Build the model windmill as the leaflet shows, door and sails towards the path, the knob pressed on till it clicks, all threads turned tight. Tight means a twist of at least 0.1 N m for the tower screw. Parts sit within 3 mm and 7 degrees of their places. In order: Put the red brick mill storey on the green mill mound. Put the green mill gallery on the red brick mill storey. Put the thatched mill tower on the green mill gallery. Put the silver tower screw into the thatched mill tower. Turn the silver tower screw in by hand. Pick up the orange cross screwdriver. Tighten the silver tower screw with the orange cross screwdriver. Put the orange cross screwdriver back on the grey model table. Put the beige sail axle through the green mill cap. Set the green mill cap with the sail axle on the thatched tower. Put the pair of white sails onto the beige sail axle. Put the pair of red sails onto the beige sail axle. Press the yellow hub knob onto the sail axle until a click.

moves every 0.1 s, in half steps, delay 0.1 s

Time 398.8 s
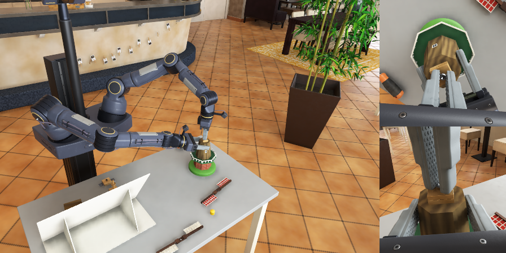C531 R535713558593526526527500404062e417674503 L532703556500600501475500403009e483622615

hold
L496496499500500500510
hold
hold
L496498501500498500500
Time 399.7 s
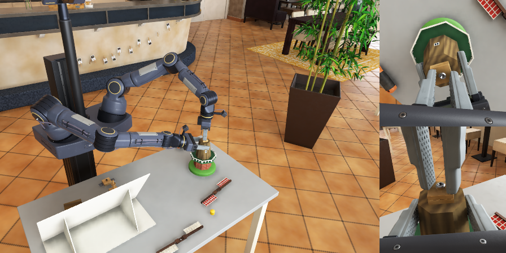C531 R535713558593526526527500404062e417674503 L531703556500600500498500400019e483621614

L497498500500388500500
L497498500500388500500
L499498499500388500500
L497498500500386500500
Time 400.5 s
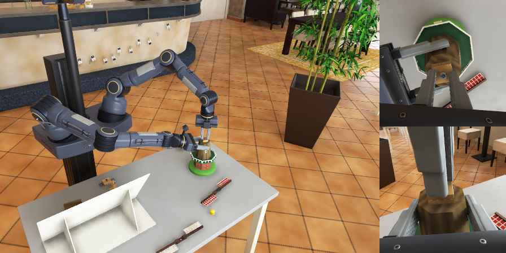C531 R535713558593526526527500404062e417674503 L531703556500600500600500507019e480615608

L497498500500390500500
L499498501500388500500
L499498501500386500500
L497498500500388500500e494496483
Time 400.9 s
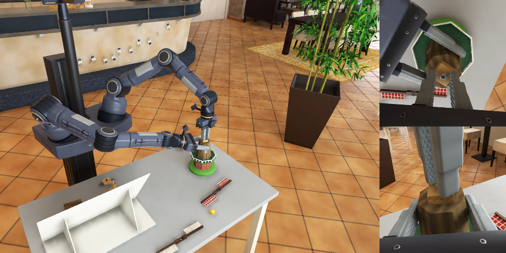C531 R535713558593526526527500404062e417674503 L532703556500600500562500578019e477612604

L497498500500390500500
L499498501500386500500
L497496500500388500500
L497498500500388500500
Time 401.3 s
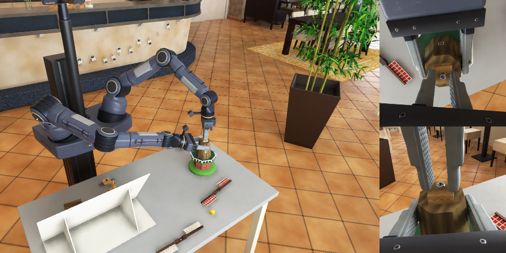C531 R535713558593526526527500404062e417674503 L532703556500600501483499599019e475610600

L496498501500388500500
L496498501500388500500
L497498500500390500500e493498482
L496498499500388500500
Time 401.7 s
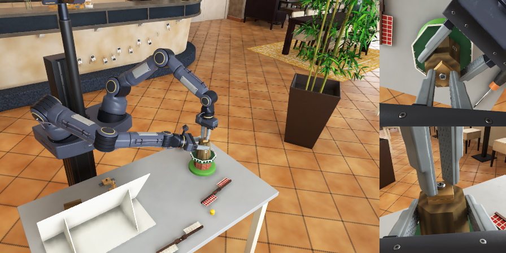C531 R535713558593526526527500404062e417674503 L532703557499600501416499554019e473609595

L497498500500390500500
L496498499500388500500
L497498500501414499500
L496498501501458499500
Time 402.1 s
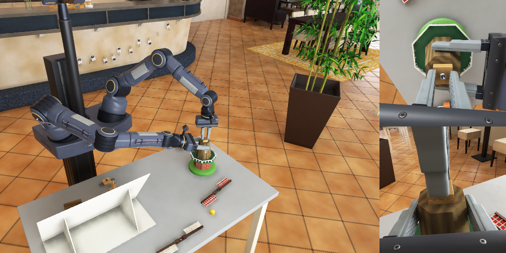C531 R535713558593526526527500404062e417674503 L532703556499600500404499474019e470608590

hold
L497498500
L497498500500500500500
hold
L497498500500500500481
hold
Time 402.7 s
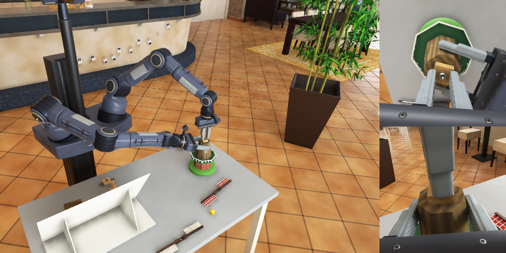C531 R535713558593526526527500404062e417674503 L531703557500600501410500456019e470607588

hold
hold
hold
hold
L497498500500526500500
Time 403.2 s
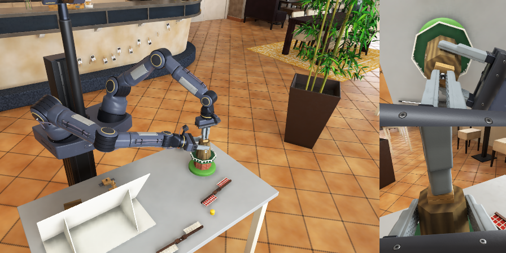C531 R535713558593526526527500404062e417674503 L531703557500600501410500456009e470607588

L497498500500570500500
L497498500500600500500
L497498500500612500500
L499498499500612500500e517510528
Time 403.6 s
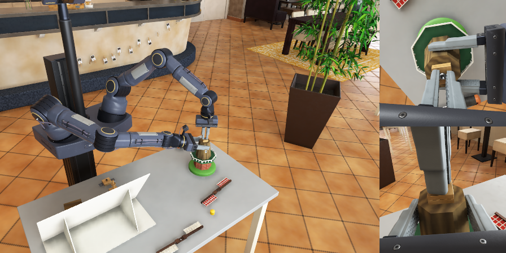C531 R535713558593526526527500404062e417674503 L532703557500600501400500509009e471608591

L499498499500612500500
L499498499499612501500
L499498499499612501500
L499498499500612500500
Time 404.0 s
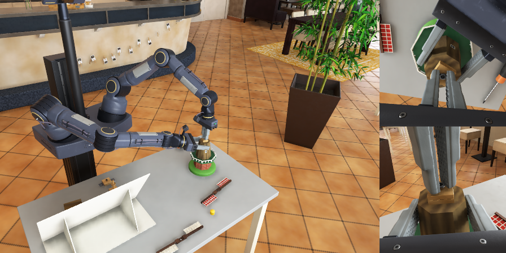C531 R535713558593526526527500404062e417674503 L532703557499600501439499580009e474609597

L499498499499612499500
L497496497499612499500
L497496497500612500500
L497496497500610500500
